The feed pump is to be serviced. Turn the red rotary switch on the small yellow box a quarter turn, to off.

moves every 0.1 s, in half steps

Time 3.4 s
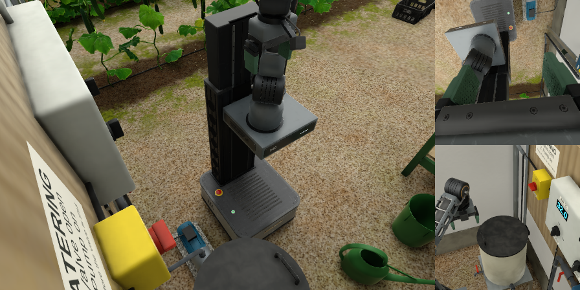C550 R525601400500600501416500445094e541592472

R500500500500500500478
R495504488496504500500
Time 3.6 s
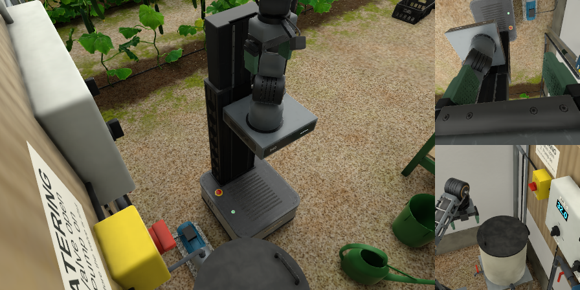C550 R524601400500600500416500445094e541592472

R488508471487512503500
R480512451479520505500
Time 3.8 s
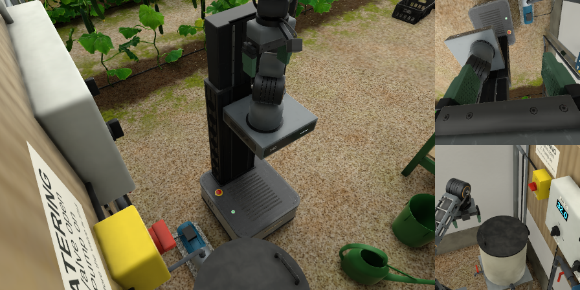C550 R523602396499600495413496450087e541592471

R474518437474524507500
R469520425469528507500
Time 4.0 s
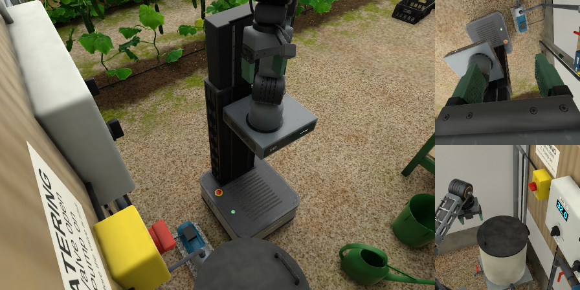C550 R520604389496599485409490460072e540592470

R464522418467532508500
R461522415464534508500
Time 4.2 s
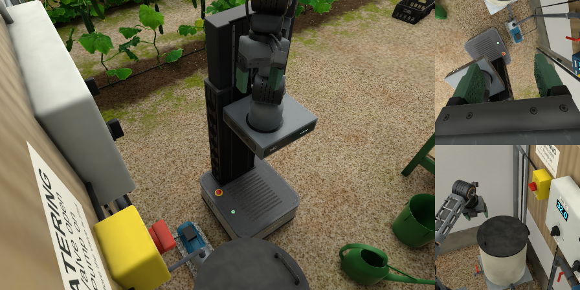C550 R516607380490596474405483473072e540592469

R462522413461536509500
R463522415461536509500
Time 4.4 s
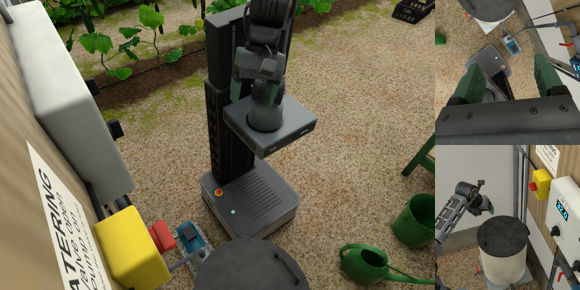C550 R512609370483591462403477489072e540592467

R463520415461534509500
R463520415464534508500
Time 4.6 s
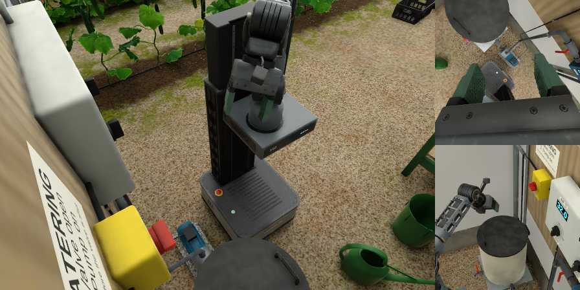C550 R508611361475585453404474504072e539592465

R463520415464534508500
R462520417461534509500
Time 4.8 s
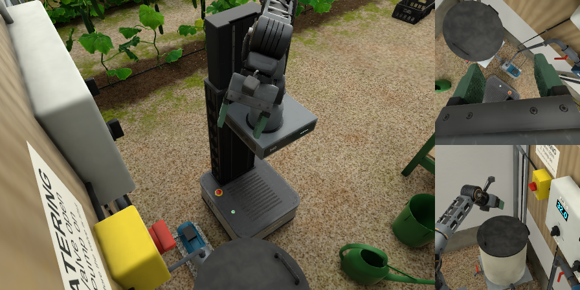C550 R504613352466577446406472520072e538592461

R461520419461534509500
R461520419463532510500
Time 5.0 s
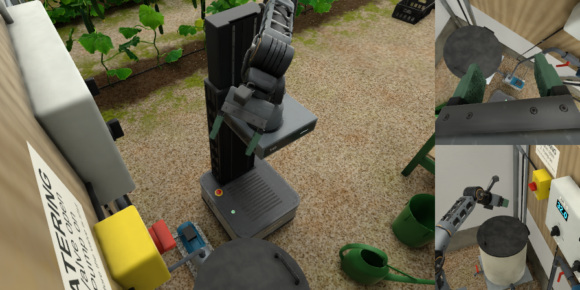C550 R500616343456568441411473536072e537592457

R464520418464532508500
R463518420464534508500
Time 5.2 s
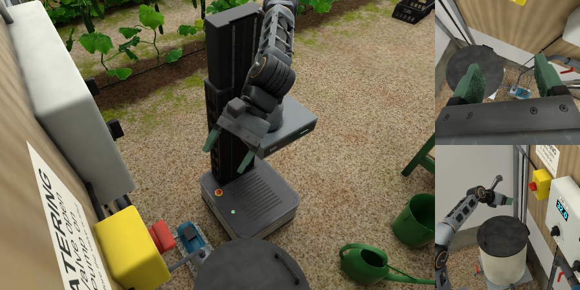C550 R496618335447559439417476550072e536592450

R463518420461534509500
R464520418461534509500
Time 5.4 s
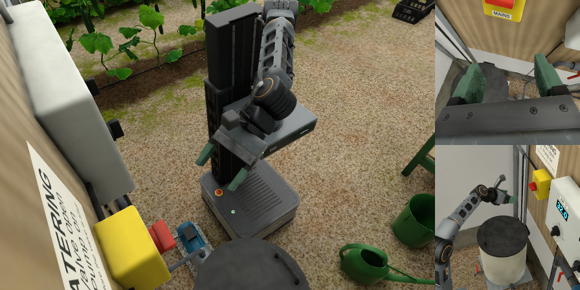C550 R492619328439551439423480560072e535594442

R463520420462534508500
R463518427466532509500
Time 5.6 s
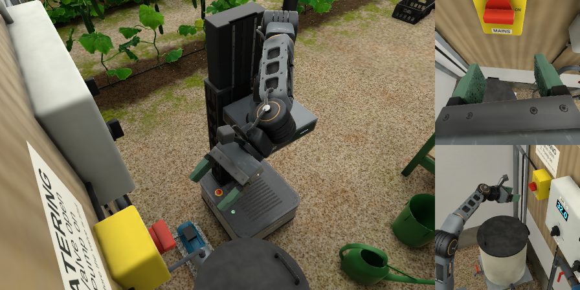C550 R487622318429539442434489574072e534597433

R469516434469530509500
R475512449474522507500
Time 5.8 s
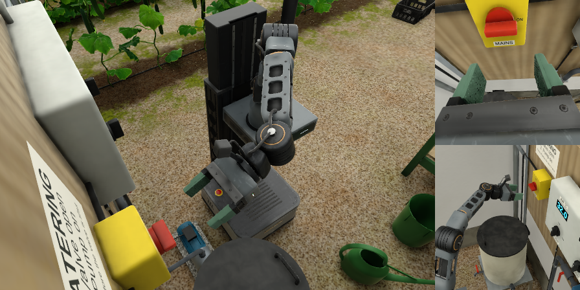C550 R484624311422531446442496581072e533601424

R481508463481516506500
R488504480489510503500
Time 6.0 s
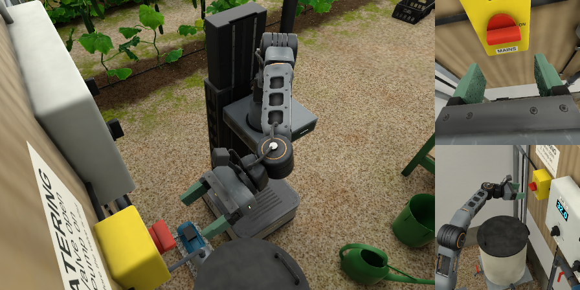C550 R483624308419527448446499584072e532605418

R497502492
hold
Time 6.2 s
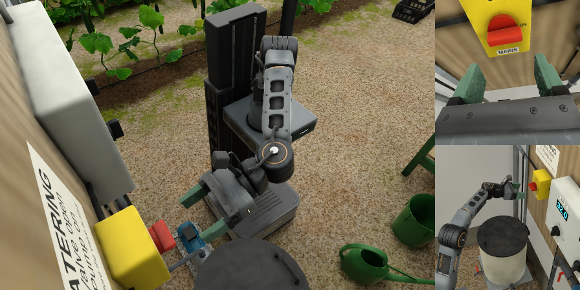C550 R482625307418526449447500585072e532606417

hold
R498500499499500502500
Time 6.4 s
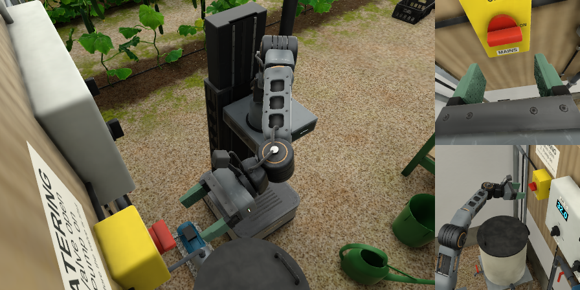C550 R482625307418526449447500585072e532606417

R488498494496500507500
R476494485490498515500
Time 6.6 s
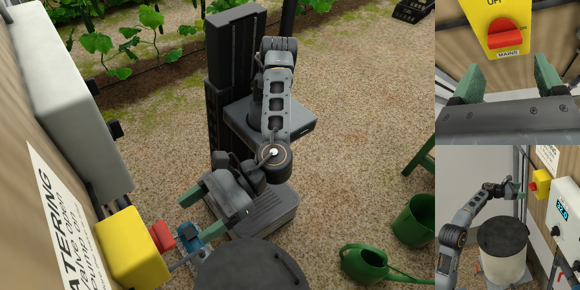C550 R481624306417522448447500585072e532606416

R467492481487496520500
R467494481486496522500
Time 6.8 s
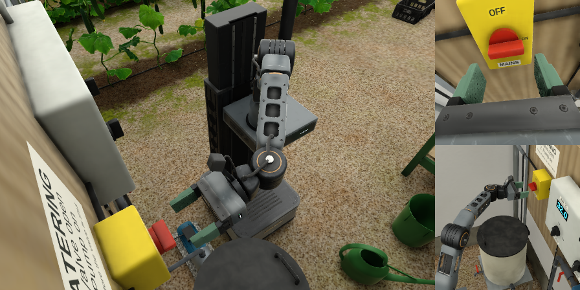C550 R477623304417512446446500584072e531608415

R467494481487498520500
R468496479489498517500
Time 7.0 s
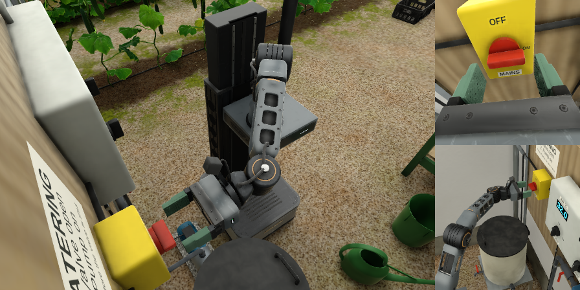C550 R473623302416504445445500584072e529609412

R472498481494498511500
R476498485498500504472
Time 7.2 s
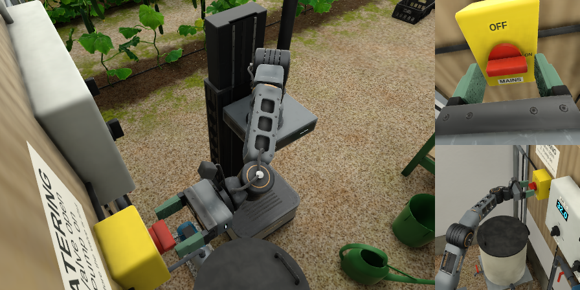C550 R471623300417500445445500583072e528611410

R484498492
R492500494
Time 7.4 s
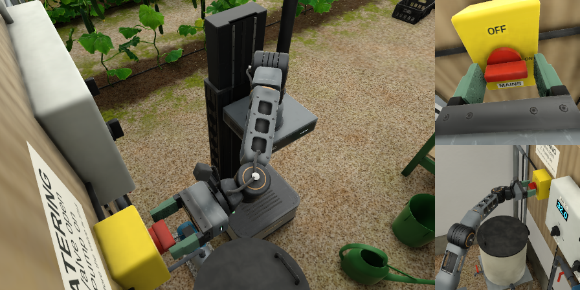C550 R469622299416500445445500584066e527613409

hold
hold
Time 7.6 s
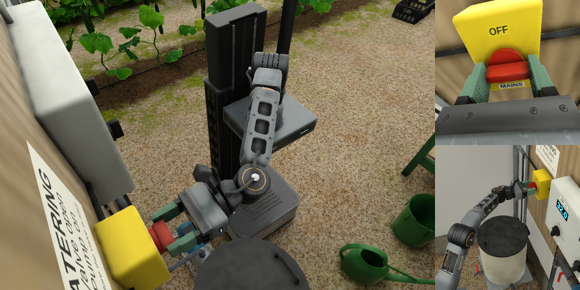C550 R469622298417500445445500583056e527613408

hold
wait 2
R499500502513500509500
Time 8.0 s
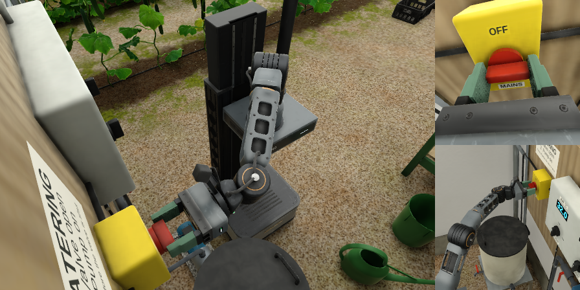C550 R469622298417500445445500583056e527613408

R499500502528500519500
R499500502547500531500
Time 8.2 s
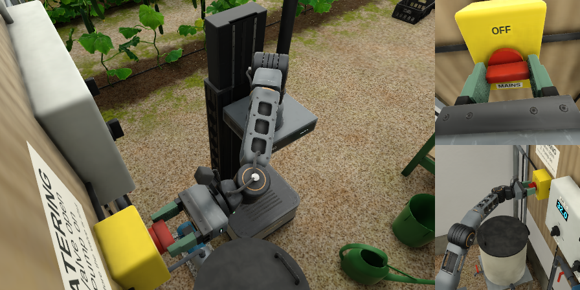C550 R469622298417500445445490583056e527613408

R499498502564500542500
R499498502575500550500
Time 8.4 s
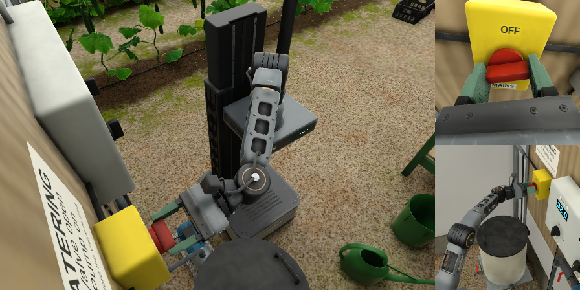C550 R469622298417500445447472580056e527613408

R499498502582500554500
R499500502584500555500
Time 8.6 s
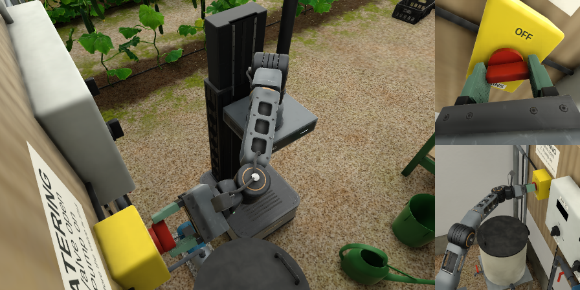C550 R469622298417500445459434563056e527613408

R499500502582500554500
R499500502576500548500
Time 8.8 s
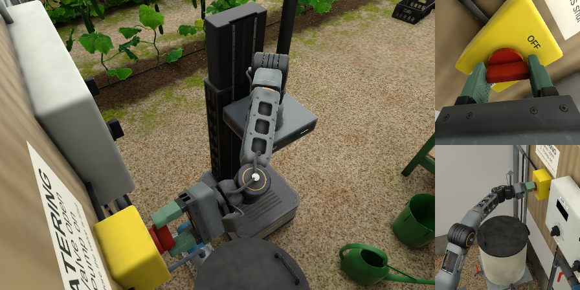C550 R469622298417500445475411539056e527613408

R499500502566500543500
R499500502551500533500
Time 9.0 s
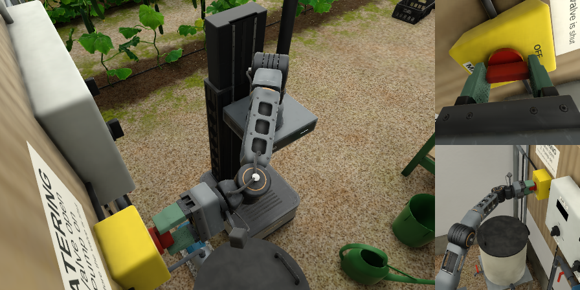C550 R469622298417500445490402515056e527613408

R499500502534500522500
R499500502515500510500
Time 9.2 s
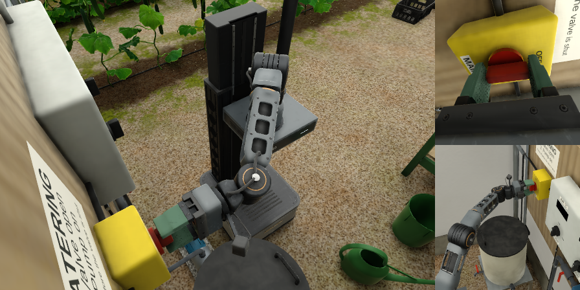C550 R469622298417500445500400501056e527613408

R499500502505500503500
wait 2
R498500504502500501538
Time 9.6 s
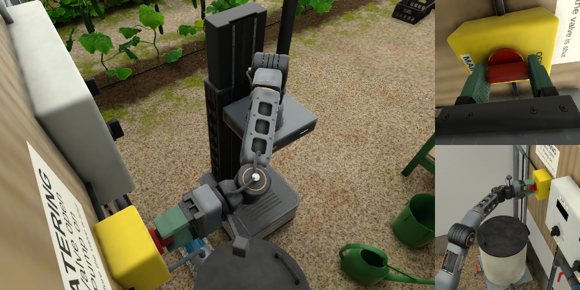C550 R469622298417500445500400500056e527613408

R500500504
R502500505
R505500507
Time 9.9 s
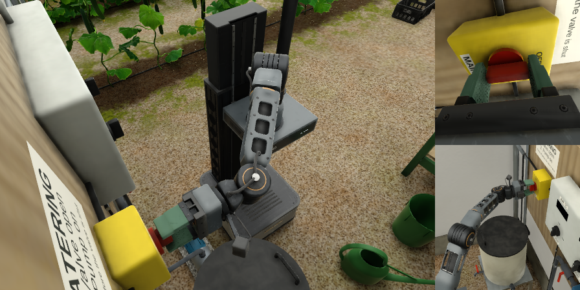C550 R469622298417500445500400500059e527613408

R521500515
R537500524
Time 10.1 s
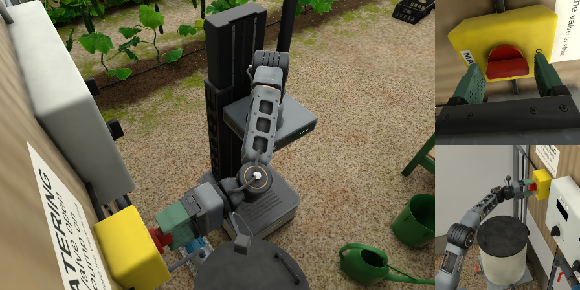C550 R471622299417500445501400500077e528612410

R556498536
R567498544
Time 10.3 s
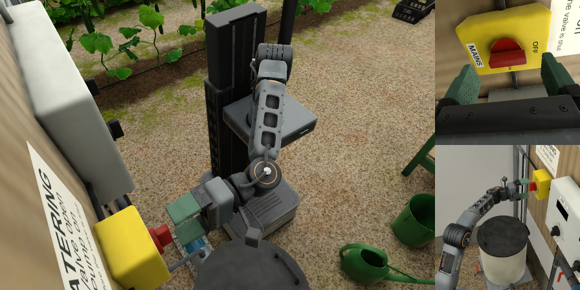C550 R476622303417500445501400500094e530608414

R571500546
R563500539
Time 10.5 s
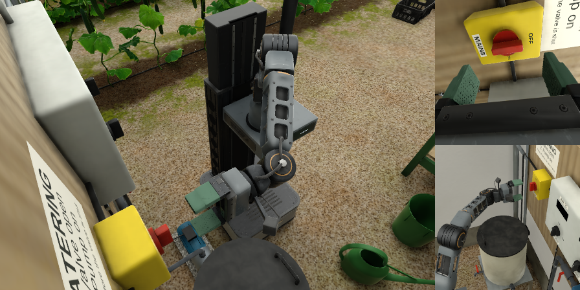C550 R484622308417499444501400500094e533604419

R547500531
R532502521
